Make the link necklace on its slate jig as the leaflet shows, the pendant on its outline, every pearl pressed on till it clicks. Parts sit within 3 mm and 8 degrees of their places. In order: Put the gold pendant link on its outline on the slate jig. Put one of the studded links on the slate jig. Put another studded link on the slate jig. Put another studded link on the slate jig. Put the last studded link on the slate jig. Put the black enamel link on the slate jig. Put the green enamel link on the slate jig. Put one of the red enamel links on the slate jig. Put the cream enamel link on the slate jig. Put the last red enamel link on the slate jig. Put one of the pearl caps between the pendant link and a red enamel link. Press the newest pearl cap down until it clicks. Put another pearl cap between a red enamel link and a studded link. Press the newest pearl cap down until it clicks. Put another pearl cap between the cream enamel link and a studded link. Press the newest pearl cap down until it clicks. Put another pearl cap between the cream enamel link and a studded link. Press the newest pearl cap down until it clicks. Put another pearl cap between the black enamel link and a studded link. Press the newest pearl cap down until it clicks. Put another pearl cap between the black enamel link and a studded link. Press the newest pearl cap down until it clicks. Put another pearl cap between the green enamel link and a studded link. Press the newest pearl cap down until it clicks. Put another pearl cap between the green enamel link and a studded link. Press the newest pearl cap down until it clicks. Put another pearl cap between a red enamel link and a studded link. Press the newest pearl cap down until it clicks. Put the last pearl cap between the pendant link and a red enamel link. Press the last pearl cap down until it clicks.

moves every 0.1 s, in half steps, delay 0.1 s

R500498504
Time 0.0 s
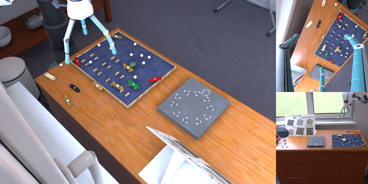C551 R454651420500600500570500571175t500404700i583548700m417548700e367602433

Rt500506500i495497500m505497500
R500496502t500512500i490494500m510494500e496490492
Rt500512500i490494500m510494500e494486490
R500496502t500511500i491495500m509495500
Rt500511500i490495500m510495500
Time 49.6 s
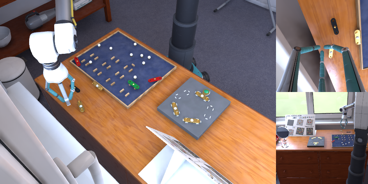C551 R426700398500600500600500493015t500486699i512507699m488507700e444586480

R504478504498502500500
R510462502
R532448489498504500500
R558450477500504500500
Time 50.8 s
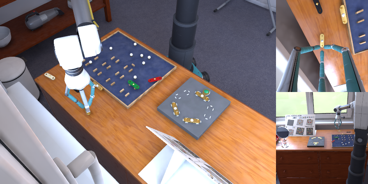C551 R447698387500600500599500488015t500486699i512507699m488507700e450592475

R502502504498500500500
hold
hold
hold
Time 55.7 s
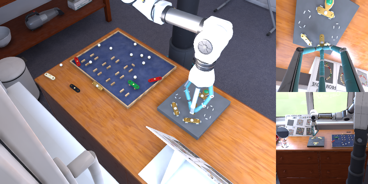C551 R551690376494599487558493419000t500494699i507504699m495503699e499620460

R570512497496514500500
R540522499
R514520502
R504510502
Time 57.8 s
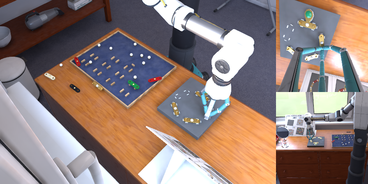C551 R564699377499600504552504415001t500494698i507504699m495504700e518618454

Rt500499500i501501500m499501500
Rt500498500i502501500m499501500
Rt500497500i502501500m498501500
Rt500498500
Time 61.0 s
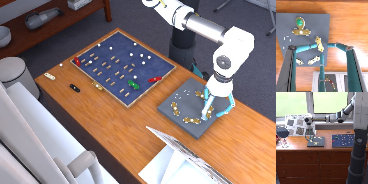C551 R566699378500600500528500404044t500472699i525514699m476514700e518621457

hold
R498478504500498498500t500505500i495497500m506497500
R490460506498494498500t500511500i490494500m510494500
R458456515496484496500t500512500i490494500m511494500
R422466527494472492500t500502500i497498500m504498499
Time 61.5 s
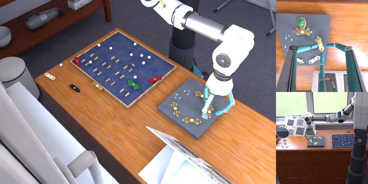C551 R566696378501600500530499404032t500477699i520512700m481511700e517621457

R393480538492464490500t500506498i492495497m509495497
R379488542492458486500t500501500i499500500m501499500
R373494542494454486500t500505499i495497499m505497499
R373496542494452484500t500505499i494497498m506496498
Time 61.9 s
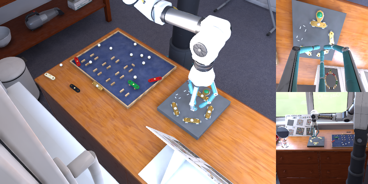C551 R551692383506600496547493412013t500486698i511506698m490506698e497623464

R373496542494452484500t500499500i501500500m499500500
R373496542496452484500t500501500i498499500m502499500
R373496540496450482500t500498501i504502502m494503502
R373498538498450482500t500499501
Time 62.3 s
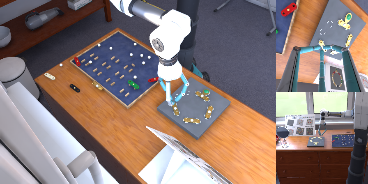C551 R532692389515599495566486426009t500487698i510506698m492504698e473617474

R373498538500448482500
R371496538500448482500
R373496538502448482500
R373496538502450482500
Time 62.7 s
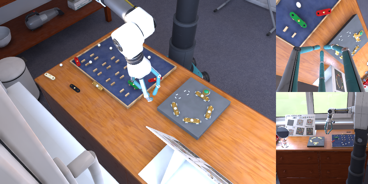C551 R508692397528596501585476452015t500486699i512507699m488506699e456606481

R373498538504450482500
R373498538506450484500
R373498538506450484500
R375498536508450486500
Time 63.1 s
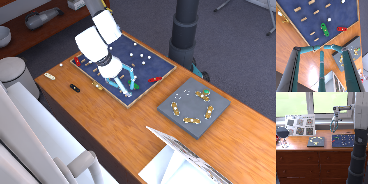C551 R486692403536592512592467478015t500486699i512507699m488506699e448597483

R375500536508452486500
R381504536508454488500
R395516534508460490500
R416530529508464492500
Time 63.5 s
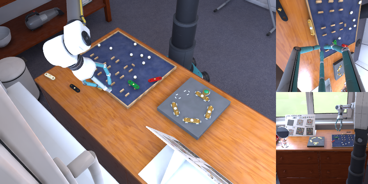C551 R467692409539589525592460500015t500486699i512507699m488506699e450596477

R450536523506474494500
R480534518504482498500
R498522514
hold
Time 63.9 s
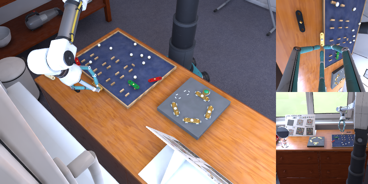C551 R453698414539585536587453516015t500486699i512507699m488506699e461599466

R504498508500498502500
hold
hold
hold
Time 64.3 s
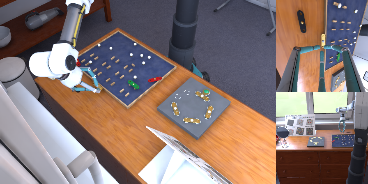C551 R453700414537585538587454517015t500486699i512507699m488506699e464599464

hold
hold
R510502512502500498500
R514506514504500496500
R518510516
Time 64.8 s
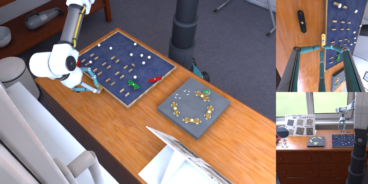C551 R453700414537585538587454517015t500486699i512507699m488506699e465599463

R518508518
R514506520
R510502520
R508498514
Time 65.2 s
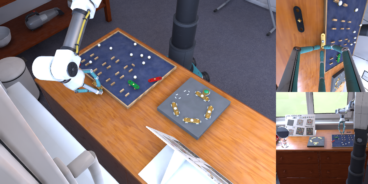C551 R455703415539583539586452516015t500486699i512507699m488506699e469600460

hold
hold
Rt500504500i497498500m504498500
hold
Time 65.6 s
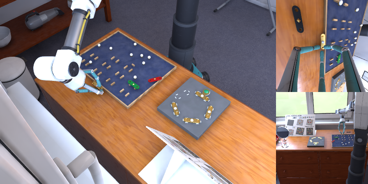C551 R455704416539583539586452516015t500486699i512507699m488506699e469601460

Rt500504500i497498500m504498500
Rt500504500i497498500m504498500
Rt500504500i497498500m504498500
Rt500504500i496498500m504498500
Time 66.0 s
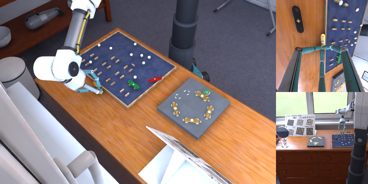C551 R455704416539583539586452516006t500490699i509505699m492504699e469601460

Rt500499500i500501500m504498500
Rt500504498i495497498m505497498
Rt500507497i491495496m508495496
Rt500505498i494496497m504498497
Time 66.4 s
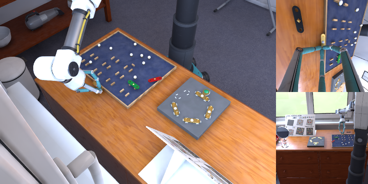C551 R455704416539583539586452516003t500492700i508504700m495503700e469601460

Rt500504499
Ri495496498
hold
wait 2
R504476508498504500500
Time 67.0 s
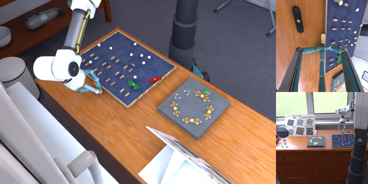C551 R455704416539583539586452516000t500493699i507504699m496502698e469601460

R502458506496508502500i494495498m504498499
R506444506492516506500t500505498e407476580
R516440508490524508500i495498498m505497498e397448588
R526438508488530510500t500505498i494497497m507496497e397424578
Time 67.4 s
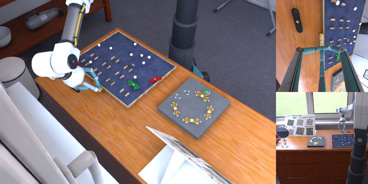C551 R455701415539584537587453515000t500495699i505502698m497502698e459600469

R538440505486536510500t500506498i493497497e407394560
R558442501484544514500e417354537
R578446497482552518500t500501501i499500501m501499501e440314497
R596456496484558522500t500503501i497499501m502499501
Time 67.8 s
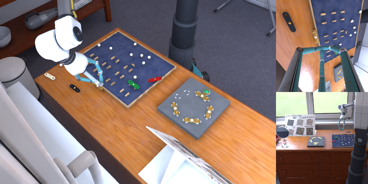C551 R460691414537590522592462500000t500494699i505503699m496502698e441581481

R602466498484562524500t500504500
R602476498486562524500t500505498i494497498m505497498
R600482498488558522500t500506498i492496497m508495497
R576488499492542516500t500506498
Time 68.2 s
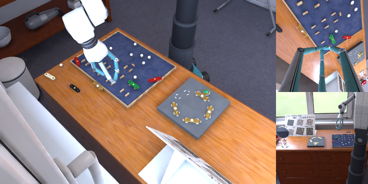C551 R475685412526596502592475471000t500495700i506503701m495503700e439550475

Rt500506498i493496497m507495497
R516496500498510502500
hold
hold
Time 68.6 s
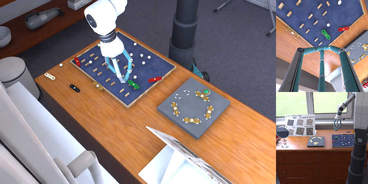C551 R484684411519598495587481455000t500495700i505503700m496503700e440548473

hold
R482496506500486502500
R464496511500470504500t500496499i502501499m498501499
R448496513500458508500t500479500i518510500m481511500
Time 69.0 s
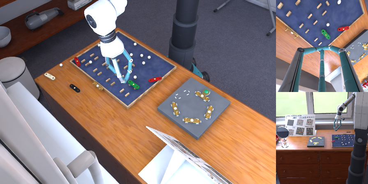C551 R484684411519598495587481455000t500495700i505503700m496503700e440548473

R442496513500452508500t500476500i528516500m471517500
R442496515500448510500t500472500i525515500m474515500
R442496515500448508500
R444496515498448510500
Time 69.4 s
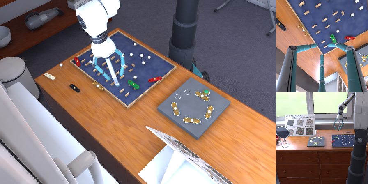C551 R475684412516599500596484477047t500472700i527515700m473516700e441544472

R444496513498448508500
R446496513498448508500
R446500515496448508500
R446504515496448508500
